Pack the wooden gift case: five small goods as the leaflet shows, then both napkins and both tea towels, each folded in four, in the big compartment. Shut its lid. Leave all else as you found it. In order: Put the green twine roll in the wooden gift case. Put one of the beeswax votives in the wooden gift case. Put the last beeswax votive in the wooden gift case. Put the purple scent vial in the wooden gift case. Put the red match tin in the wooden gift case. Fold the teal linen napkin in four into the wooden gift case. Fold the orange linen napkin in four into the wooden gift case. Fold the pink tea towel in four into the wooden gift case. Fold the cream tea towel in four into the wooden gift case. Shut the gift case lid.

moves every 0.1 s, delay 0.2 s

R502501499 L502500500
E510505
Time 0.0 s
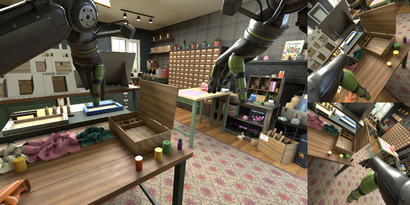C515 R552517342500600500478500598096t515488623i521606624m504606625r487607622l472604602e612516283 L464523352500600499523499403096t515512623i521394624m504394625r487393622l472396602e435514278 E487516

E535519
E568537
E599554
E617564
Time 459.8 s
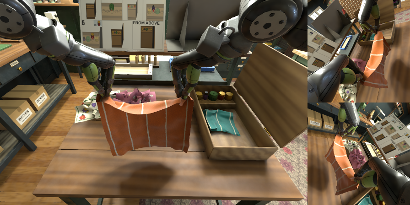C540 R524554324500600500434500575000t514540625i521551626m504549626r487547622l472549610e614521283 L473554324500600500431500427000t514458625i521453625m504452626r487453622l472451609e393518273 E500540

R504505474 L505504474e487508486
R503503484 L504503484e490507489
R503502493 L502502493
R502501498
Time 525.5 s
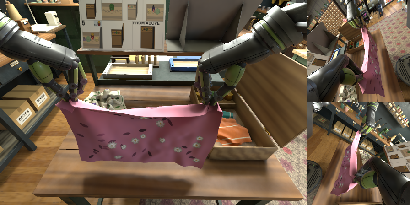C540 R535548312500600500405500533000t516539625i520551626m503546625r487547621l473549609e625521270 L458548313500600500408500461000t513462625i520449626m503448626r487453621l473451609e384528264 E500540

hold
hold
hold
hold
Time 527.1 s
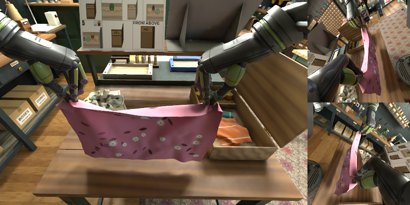C540 R535548312500600500405500532000t516539625i520551626m503546625r487547621l473549609e625521270 L458549313500600500408500461000t513462625i520449626m503448626r487453621l473451609e384528264 E500540

hold
R501502499 L501501498
R501505495 L501504494
R501510490 L500508490500499500500
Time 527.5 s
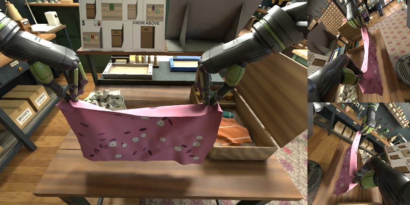C540 R535548312500600500405500532000t516539625i520551626m503546625r487547621l473549609e625521270 L458549313500600500408500461000t513462625i520449626m503448626r487453621l473451609e384528264 E500540

R501516484 L500513484
R500520482500500501500 L499518482
R500525488 L499523488
R501527497e496499506 L500526497
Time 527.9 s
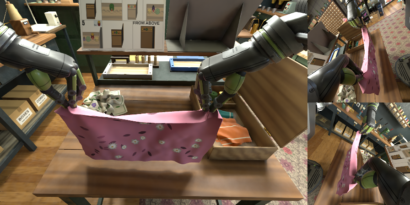C540 R535551308501600501405500532000t516539625i520551626m503546625r487547621l473549609e626523268 L457552309500600500408500460000t513462625i520449626m503448626r487453621l473451609e382531261 E500540

R501527508 L501527508
R502525515 L501525515
R502523520 L501522520
R502521522 L501520521
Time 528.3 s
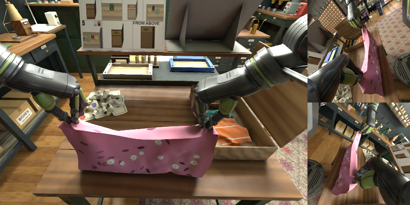C540 R535562307500600500405500532000t516539625i520551626m503546625r487547621l473549609e628526268 L457562308500600500408500460000t513462625i520449626m503448626r487453621l473451609e379536259 E500540

R502519522 L502520522e501504505
R502518522 L502519522e502503506
R502518523 L501518523e503502507
R502519523 L501518523e503504508
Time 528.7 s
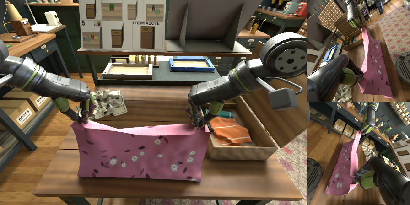C540 R535571316500600500405500532000t516539625i520551626m503546625r487547621l473549609e627530273 L457571317500600499408500460000t513462625i520449626m503448626r487453621l473451609e381537263 E500540

R502518523 L502518522
R501518523 L501518522
R502518523e484499519 L501518523500500501500
R502517523 L502517524
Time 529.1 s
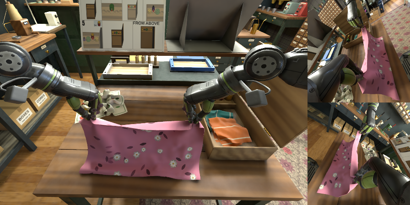C540 R535579326500600500405500532000t516539625i520551626m503546625r487547621l473549609e624532278 L457579327500600499408500460000t513462625i520449626m503448626r487453621l473451609e383537269 E500540

R502516524 L502517524
R501517524 L501517523
R501517524 L501517523
R502516523 L501516523
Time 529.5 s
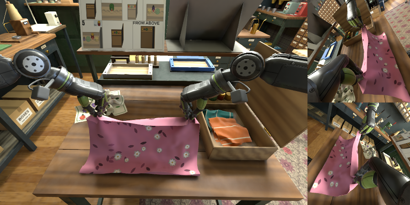C540 R535586337500600500405500532000t516539625i520551626m503546625r487547621l473549609e620535284 L457586338500600499408499461000t513462625i520449626m503448626r487453621l473451609e387539276 E500540

R502516523 L502516523e508505512
R502517524 L502516524
R501517524e479503519 L502516524
R501516524e479503518 L501516523
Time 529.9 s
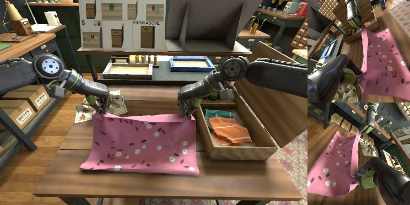C540 R535593347500600500405500532000t516539625i520551626m503546625r487547621l473549609e616539290 L457593348500600499408499461000t513462625i520449626m503448626r487453621l473451609e392541282 E500540

R502516524 L501516523
R502516524 L501516523
R502516525 L502516524
R501515524 L502515523
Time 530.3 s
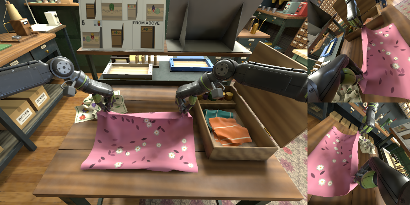C540 R535600358500600500405500532000t516539625i520551626m503546625r487547621l473549609e610543295 L457600359500600499408500461000t513462625i520449626m503448626r487453621l473451609e397544289 E500540

R501513519 L502512518
R501509513 L501509512
R502505506 L501504506
L501501501
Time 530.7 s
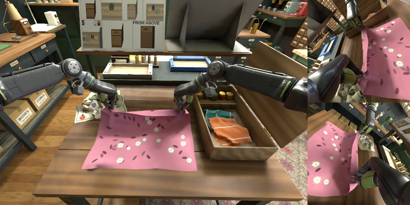C540 R535606368500600500405500532000t516539625i520551626m503546625r487547621l473549609e603549300 L457606369500600499408499461000t513462625i520449626m503448626r487453621l473451609e404548296 E500540

hold
hold
hold
hold
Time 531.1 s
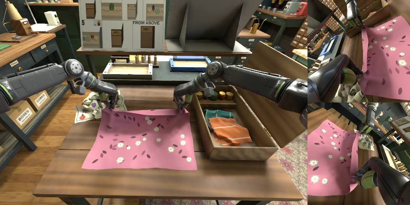C540 R535607370500600500405500532000t516539625i520551626m503546625r487547621l473549609e602550301 L457607371500600499408500461000t513462625i520449626m503448626r487453621l473451609e406550297 E500540

hold
R501499493 L501498493
R500496486500501500500 L500496487501500500500e488494490
R500493479 L499494479e482494485
R499492474500500500500 L499492473e479494481
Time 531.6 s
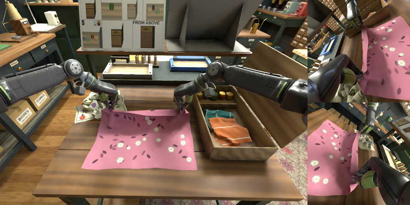C540 R536607368500600500405500532000t516539625i520551626m503546625r487547621l473549609e603549301 L457607369500600499408500460000t513462625i520449626m503448626r487453621l473451609e405549296 E500540

R499493471 L499493471
R499495470e508485492 L499495471
R500497471 L500496471
R500498471 L499498470
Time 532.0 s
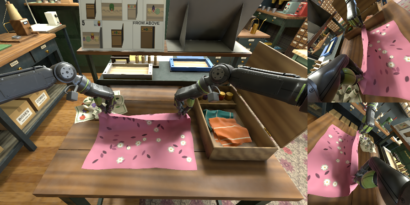C540 R535604357500600500405500533000t516539625i520551626m503546625r487547621l473549609e610546296 L456604359500600500408500460000t513462625i520449626m503448626r487453621l473451609e397545290 E500540

R499501470 L499501470
R499503470 L500503470
R499507471 L500506471
R499510472e501492497 L499510472
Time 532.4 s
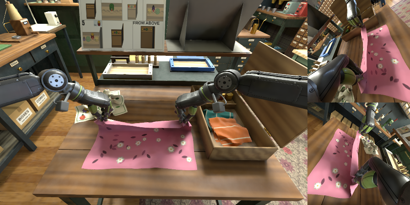C540 R534603345500600500405500533000t516539625i520551626m503546625r487547621l473549609e616542291 L456603346500600500408500460000t513462625i520449626m503448626r487453621l473451609e390545281 E500540

R499512473 L499513473e486503478
R500514474 L500514473
R501516475 L501516474
R501518476 L501518476
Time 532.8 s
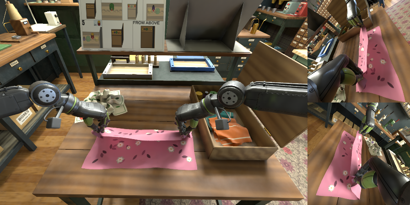C540 R533607333500600500405500533000t516539625i520551626m503546625r487547621l473549609e620540287 L455607335500600500408500460000t513462625i520449626m503448626r487453621l473451609e385545274 E500540

R500519477 L500519477
R501520478 L500521477
R501521479 L501521478
R501521480 L502521480
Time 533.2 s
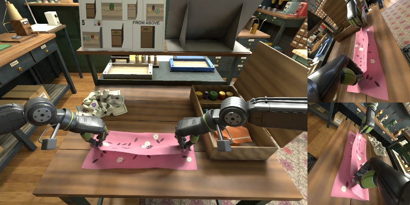C540 R533614323500600500405500533000t516539625i520551626m503546625r487547621l473549609e622542284 L454615325500600500408500460000t513462625i520449626m503448626r487453621l473451609e381548268 E500540

R501518484e493500508 L502518484
R502513489 L502513488
R502507494 L501507493
hold
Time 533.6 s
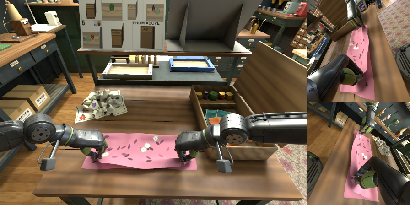C540 R533622316500600500405500533000t516539625i520551626m503546625r487547621l473549609e623545284 L454623317500600500408500460000t513462625i520449626m503448626r487453621l473451609e379551264 E500540

L502501498
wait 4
L503500498
hold
hold
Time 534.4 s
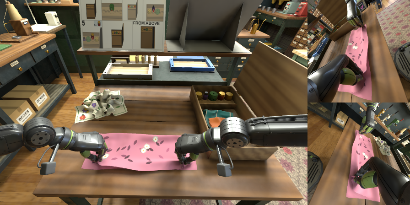C540 R533623315500600500405500533000t516539625i520551626m503546625r487547621l473549609e623545284 L454624316500600500408500460000t513462625i520449626m503448626r487453621l473451609e379552263 E500540

L502501499
hold
R502503500500500501500 L501503499501501499500
R503508501501499503500 L499507498502502497500
R505511501502497505500 L498509498502502496500
R506512501502497506500 L497510498502502495500
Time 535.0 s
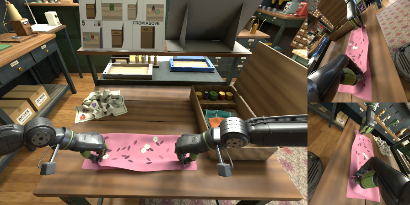C540 R533624315499600500405499533000t516539625i520551626m503546625r487547621l473549609e623545284 L454624316501600500408501461000t513462625i520449626m503448626r487453621l473451609e379552263 E500540

R505510502502498505500 L498508499502502496500
hold
L502501499501500500500
hold
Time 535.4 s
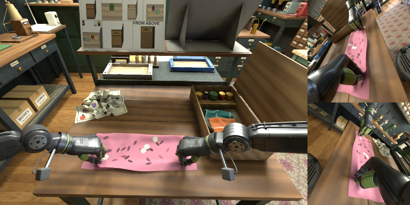C540 R533628316492600502405492529000t516539625i520551626m503546625r487547621l473549609e625549282 L453628316508600503407508464000t513462625i520449626m503448626r487453621l473451609e378554260 E500540

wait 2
L502501499
L502502499
hold
L502502498
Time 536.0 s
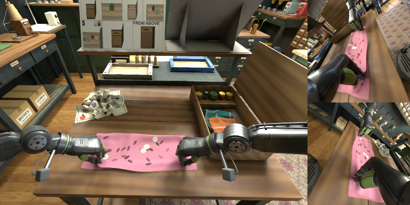C540 R533628316492600503405491529000t516539625i520551626m503546625r487547621l473549609e625549282 L453628316508600504407509464000t513462625i520449626m503448626r487453621l473451609e378555260 E500540

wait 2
R503502500t502528488i500486494m501497497r500503501l499502501 Lt505470487i499516494m501507496r500498501l499498500
Rt500510495i501499498m500509500r500508501l498509501 L501502498t503488495i501501499m501496499r499489502l497489501
R504501500t499489500i501515500m500521501r499518501l498521501 L500502498t501510499i499485500m501483500r499479501l498482501
R505501499t498481500i500516500m500523501r500519500l500519500 L499502497t500518500i496479500m501487499r499478499l500481500
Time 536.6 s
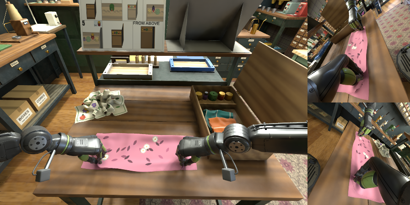C540 R534628316492600503405491529000t517539625i520551626m503546625r487547621l473549609e625549282 L453628316508600504407509464000t514462625i522449626m503448626r487453621l473451609e378555260 E500540

R505500499t499479501i500518499m501518500 L499501497t501521500i498482499m500485499r501485499
R505500499i500510499m501508500r501509499l501508499 L499501497t501519500i499489499m500492500l501493499
R506501499t500492500r500506500l501505499 L498502497t501514499i500497499m500496500l501495499
R506501499i500501500 L498502497t501511499
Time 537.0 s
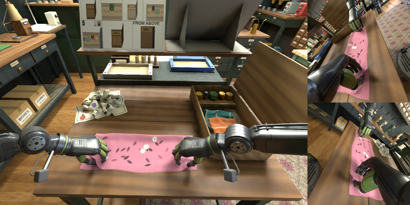C540 R535628315492600503405491529029t515526624i521568626m504570625r487567622l471570610e626550281 L452628316508600504407509464026t514472624i521431626m504432625r486429622l471430610e377555259 E500540

R506501499 L498502497t501508500i500501500
R505502499 L498502497t500505501
R505502499t500499500i500501500r500496500l500497500 L498502497t500503501
R505502499t500505500i500498500m500498500r500495500l500495500 L498502497t500502501
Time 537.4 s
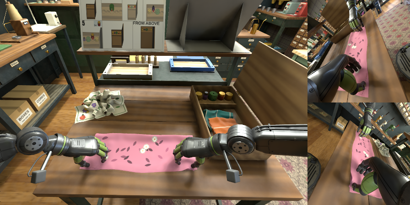C540 R536628315492600503405491529038t515520624i521573625m504573625r487573622l472575609e627550279 L451628315508600504407509464041t515483623i521428625m504428625r487427622l472426609e377555258 E500540

R506502499t501510499i500496499m500497499 L499502497t500502501
R506502499t501511498i500495499m500497499 L499502497t500502502
Rt501507499m500497499r500498500l500498500 L499502497t500502502
Rt500501500i500499500m500498500r500497500l500497500
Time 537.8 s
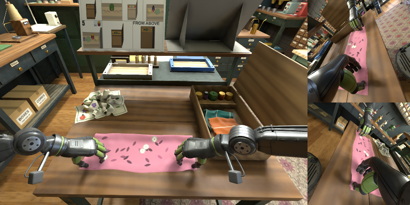C540 R537628314492600503405491529031t515525624i521571625m504571625r487568622l472570609e628550278 L449628315508600504407509464038t516481623i521428625m504428625r487427622l472426609e377555256 E500540

R502501501t499497501 L501502498t500503501
Rt499496501i500500501r500498500
Rl500499500
Rt499496501r500499500l500499500 Lt499504501
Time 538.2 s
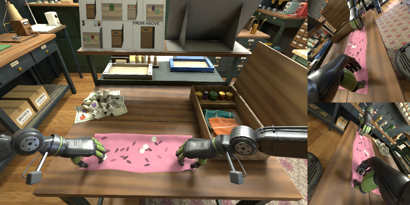C540 R538629314492600503405491529023t516530623i521568625m504568625r487565622l472567609e628550277 L449628315508600504407509464036t515479625i521428625m504428625r487427622l472426609e376555256 E500540

Rr500499500l500498500
Rr500499500 L501502499
Rr500499500
Ri500501500 Lt500504500
Rt500497501
R502497500t500495501i500502500m500501501r500501500l500502501 L502497498
R502488500t500491501i500506500m500506501r500509500l500508501 L502489498
R497479502500499500500t500487501i500511501m500511501r500516500l500515501 L500478502500499500500t500501499
R488474504499497499500t500488500i500511500m500512500r500513500l501513500 L496469507499497501500t500498499
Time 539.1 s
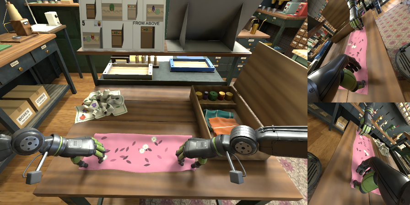C540 R538628314492600503405492529027t515527624i521569625m504568625r487564622l472566609e628550277 L449627315508600504407509464037t515480625i521428625m504428625r487427622l472426609e376555255 E500540

R477476508499495497500r500510500l501511499 L490469515499495502500t500497499
R468483511499493496500e464481540 L485475521498493503500t500498500
R462490513499491496500t500498500e456483544 L483480524497492504500
R460493513499491496500e453488542 L482483525498492504500
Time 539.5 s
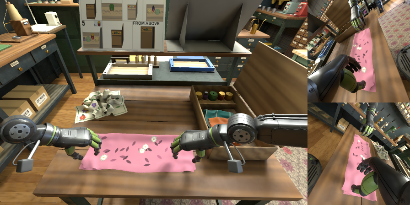C540 R532618317494600502403494525053t515514624i521581625m504581626r487579622l473581610e625546281 L446616318506600503409507460037t515480624i521428625m504428625r487427622l472426609e376553254 E500540

R460496512499492497500e451493538 L481486526499491503500
R459499511500493499500e450497534 L478489529499490502500
R459503510500493500500e453502529 L476492530499490501500
R460505510500494500500e451504526 L476495530500490501500
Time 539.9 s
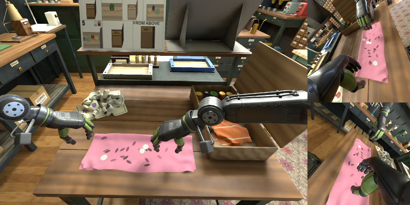C540 R515614322500600499401500513055t515512624i521582625m504582625r487582622l473585609e609542296 L437608329501600501414501449036t515479624i521428625m504428625r487427622l472426609e377551257 E500540

R465507508500495500500 L479497526501491501500
R473505506501496500500 L484498521501493500500
R484504504 L490499512500496500500
R494501502501499501500 L497500504
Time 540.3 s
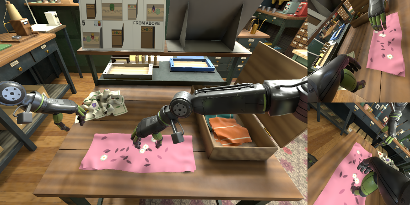C540 R498616326501600499400501504056t515511624i521582625m504582625r487582622l473585609e593544306 L427606342500600500422500437036t515479624i521428625m504428625r487427622l472426609e379549261 E500540

L501500500
hold
hold
R501505499
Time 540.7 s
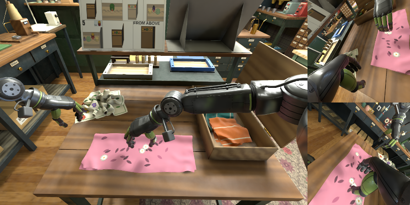C540 R494617328501600499400501501056t515511624i521582625m504582625r487582622l473585609e589546308 L424606346500600499424500435036t515479624i521428625m504428625r487427622l472426609e380549263 E500540

R501509499
R501514499
R501516500
R501518500
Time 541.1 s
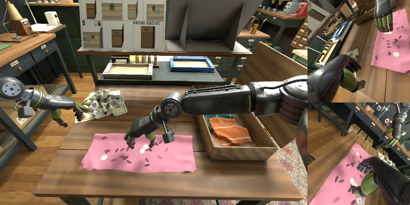C540 R494619328501600499400501501056t515511624i521582625m504582625r487582622l473585609e589547308 L424606346500600500424500435036t515479624i521428625m504428625r487427622l472426609e380549263 E500540

R501517500501500500500
R501514499
R501511499e487501504
hold
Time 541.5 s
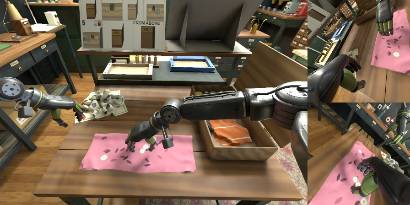C540 R494625328501600500400501501056t515511624i521582625m504582625r487582622l473585609e588551308 L424606346500600500424500435036t515479624i521428625m504428625r487427622l472426609e380549263 E500540

R501502500
hold
hold
hold
R501502499
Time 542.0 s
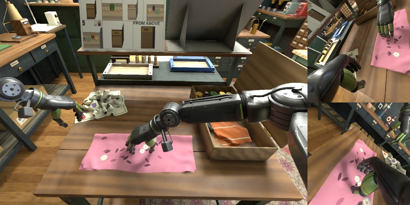C540 R494628328501600500400501501056t515511624i521582625m504582625r487582622l473585609e587552309 L424606346500600500424500435036t515479624i521428625m504428625r487427622l472426609e380549263 E500540

R501503499
R501505499
R501505499
R502506499
hold
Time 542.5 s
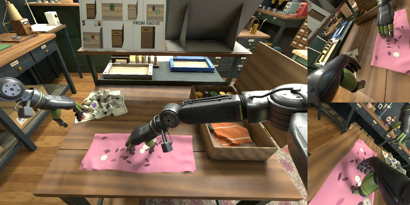C540 R493629328500600500400500501055t515511624i521581625m504581625r487582622l473585609e587552309 L424606346500600500424500435036t515479624i521428625m504428625r487427622l472426609e380549263 E500540

R502505499t500501500
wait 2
Rt500506500i500495500m500496500r500495500l500495500
R502504499
Ri500495500m500495500r500495500l500495500
R502505499t500505500i500495500m500496500r500494500l500495500
Rm500496500r500494500l500495500
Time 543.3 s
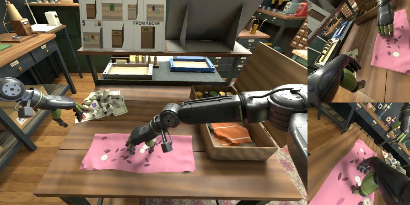C540 R493629328500600500400500501051t515513624i521579625m504579625r487578622l473580609e587553309 L424606346500600500424500435036t515479624i521428625m504428625r487427622l472426609e380549263 E500540

Rt500505500i500495500m500496500r500494500l500495500
Rm500496500r500494500l500495500
Rt500505500i500496500m500496500r500494500l500495500
Rt500505500i500496500m500496500r500494500l500495500
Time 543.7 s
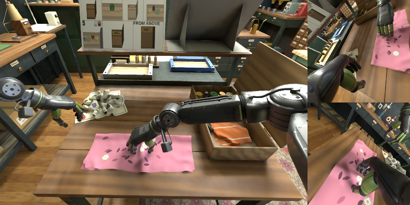C540 R493629328500600500400500501044t515515624i521575625m504574625r487571622l473575609e586553309 L424606346500600500424500435036t515479624i521428625m504428625r487427622l472426609e380549263 E500540

R503504498t500501500i500496500m500496500r500494500l500495500
Ri500495500m500496500r500494500l500495500
R502505499m500496500r500494500l500495500
Ri500495500m500496500r500494499l500495500
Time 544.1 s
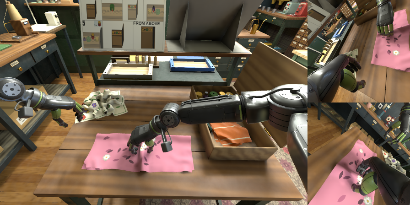C540 R493629328500600500400500501038t515518625i521571625m504570625r487564622l473568609e587553309 L424606346500600500424500435036t515479624i521428625m504428625r487427622l472426609e380549263 E500540

Ri500495500m500496500r500494499l500495500
Ri500495500m500496500r500494500l500495500
Ri500495500m500496500r500495500l500495500
Ri500495500m500495500r500495500l500495500
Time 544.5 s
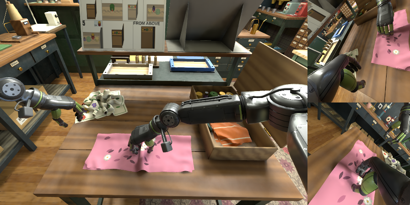C540 R493629328500600500400500501034t515517624i521567625m504565625r487556621l472562609e587553309 L424606346500600500424500435036t515479624i521428625m504428625r487427622l472426609e380549263 E500540

Ri500495500m500495500r500494500l500495500
Ri500494500m500495500l500495500
Ri500494500m500495500l500494500
Ri500494500m500495500
